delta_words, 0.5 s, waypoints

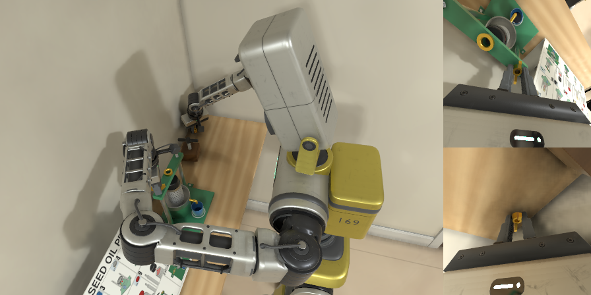R -197 1028 1063, -15 96 23, -85 0 -53, 19. L -256 803 582, 1 100 0, 24 0 -97, 18. Base. Camera 1049, -5 74 68, 100 7 0

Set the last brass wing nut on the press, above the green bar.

R up 24 away 1 tipaway 0 close 18 L down 2 tipaway 0 close 18 B500500500
